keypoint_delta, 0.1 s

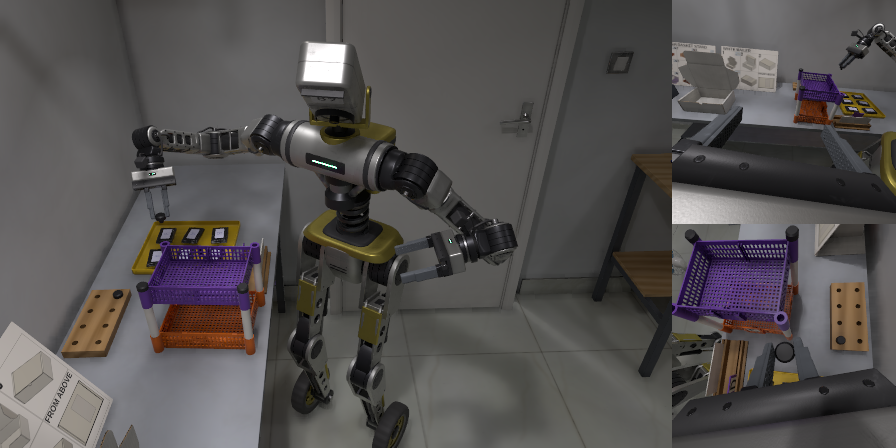R -484 804 1240, 16 82 -55, -96 0 -29, 26. L 141 725 920, -96 27 -4, 0 14 99, 110. Base. Camera 1070, 0 56 83, 100 1 0

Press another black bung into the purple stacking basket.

R500500501476499491526500506 L500500500 B500500500
